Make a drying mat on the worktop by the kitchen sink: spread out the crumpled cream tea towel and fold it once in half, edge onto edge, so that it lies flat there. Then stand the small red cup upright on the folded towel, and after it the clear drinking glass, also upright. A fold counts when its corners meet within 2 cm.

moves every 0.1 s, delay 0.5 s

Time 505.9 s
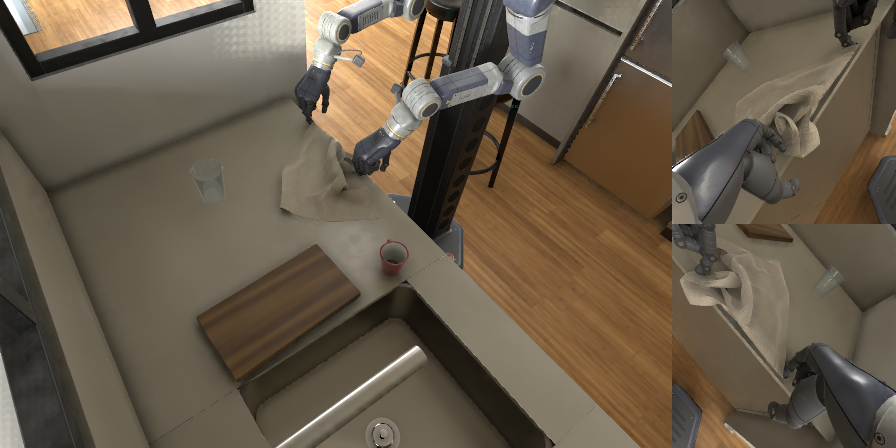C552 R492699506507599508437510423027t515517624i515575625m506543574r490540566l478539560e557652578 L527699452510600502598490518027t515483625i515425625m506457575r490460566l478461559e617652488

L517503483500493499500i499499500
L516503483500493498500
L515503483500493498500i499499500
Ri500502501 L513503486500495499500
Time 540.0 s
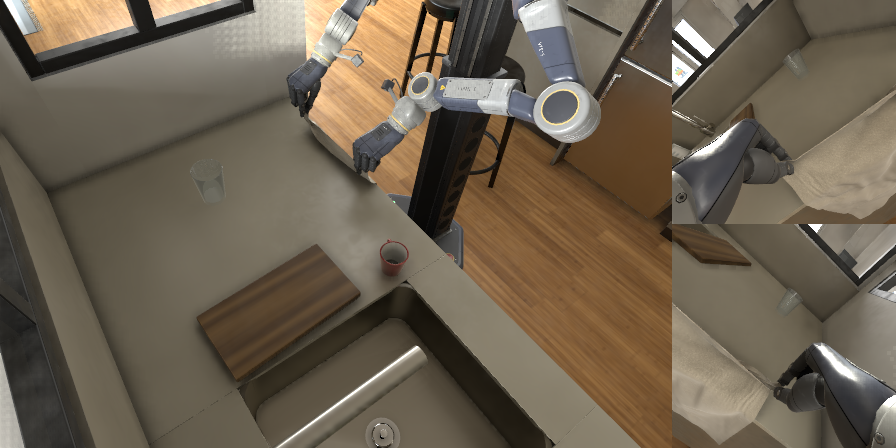C552 R478691494488599489426484435000t515540625i517552626m506545563r490543556l478542551e531653589 L516691439485599491586517548000t514461626i517449626m507455563r489457556l478458551e602618407

R467502478500500501500 L468503477e475494500
R464502476 L465503477e473494502
R462502476 L464502477500500500500e471493503
R463502477 L464502476e469492504
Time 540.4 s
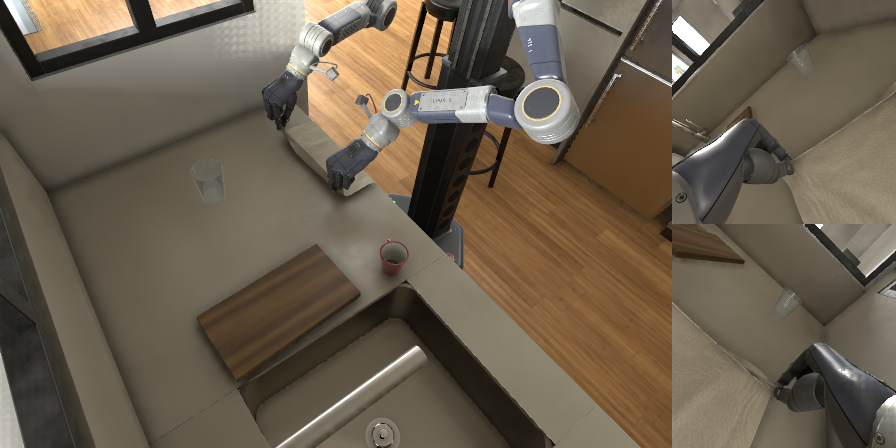C552 R464693485488599489426484434000t515540625i517552626m506545563r490543556l478542551e543659561 L502693429486599492586517549000t514461626i517449626m507455563r489457556l478458551e593616406

R464503478 L464502477500500500500e468493507
R467503479501500500500 L467503478e466494510
R470504480 L471504480500500499500
R476505483501500500500 L476504483501500498500
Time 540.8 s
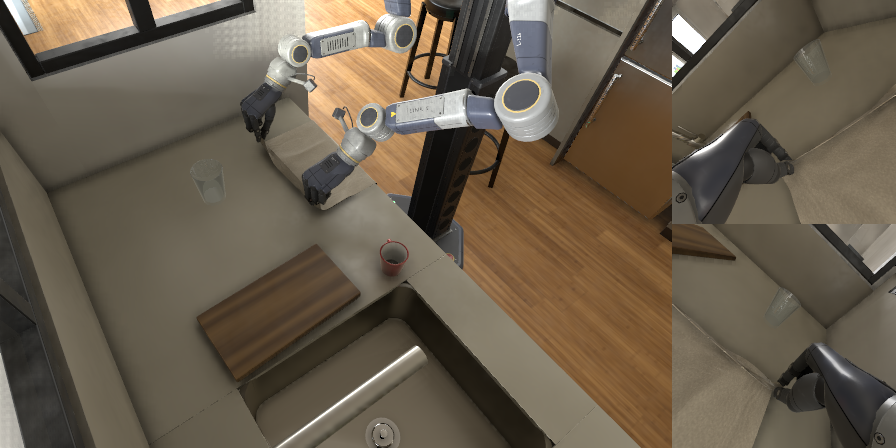C552 R447695473489599489426484434000t515540625i517552626m506545563r490543556l478542551e541652530 L486695417486599492586516549000t514461626i517449626m507455563r489457556l478458551e581613407

R482505488502500499500 L482503488
R489503493 L489503493500500499500
R495501497 L494502496
R499500500500500500500 L498499499500500500500
